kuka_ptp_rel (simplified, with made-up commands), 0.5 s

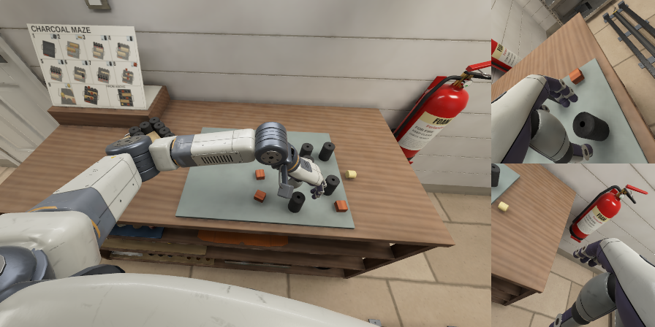R joints -28 60 64 120 77 -93 3, 360 -517 262, 0 0 -100, 100 0 0, 96, tips 15 -12 123, 21 106 124, 4 106 125, -13 107 122, -28 104 102. L joints 61 21 -75 110 61 -65 7, 426 -83 104, 0 1 -100, -25 97 1, 66, tips 15 -7 124, 24 -87 126, 6 -87 125, -10 -40 66, -22 -39 60. Torso joints 665. Base. Head 12 52. Camera 123 15 599, 60 13 -79, 21 -98 0

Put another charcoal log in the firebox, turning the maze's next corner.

R: PTP_REL {A1 0.00, A2 0.01, A3 -0.02, A4 -0.05, A5 0.00, A6 0.02, A7 -0.03}
L: PTP_REL {A1 -1.32, A2 0.02, A3 -0.80, A4 -0.91, A5 -1.22, A6 1.30, A7 -0.74}
L: GRIP(44.2)
L: SET_thumb({thumb_x -0.1, thumb_y -11.9, thumb_z 0.0})
L: SET_index({index_x 0.1, index_y 10.9, index_z 0.0})
L: SET_middle({middle_x 0.1, middle_y 12.8, middle_z 0.0})
